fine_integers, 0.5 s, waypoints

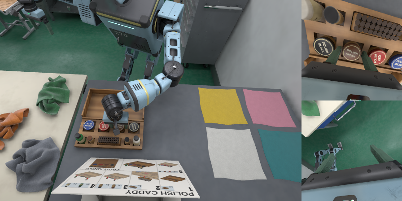R 323 -468 204, 0 0 -100, 0 -100 0, 110. L 640 207 36, 0 0 -100, 36 -93 0, 63. Base. Camera 879 449 770, -52 -18 -84, -38 92 4
32306,-46826,20354,31414,-8,2,11000,64001,20682,3579,-30868,-5764,-9,6322,0,0,0

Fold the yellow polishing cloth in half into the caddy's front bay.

32305,-46824,20355,31414,-9,3,11000,64001,20691,4973,-30892,-5629,-5,6222,-1,0,0
